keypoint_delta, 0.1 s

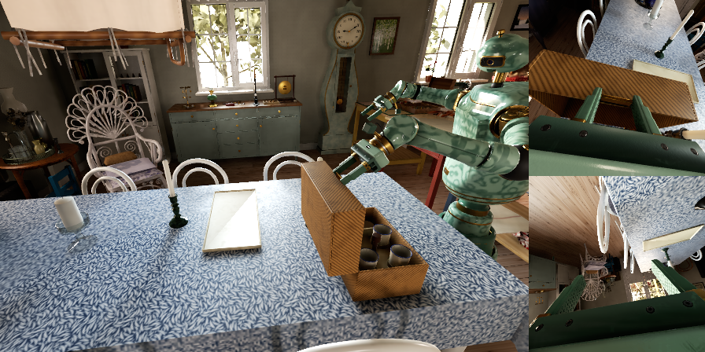R 552 324 1371, -76 64 5, -6 1 -100, 109. L 216 331 660, -78 62 -8, -11 -1 99, 50. Base. Camera 683, -1 44 90, 100 3 0

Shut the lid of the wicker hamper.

R500500500 L511500501501501496501502505 B500500500
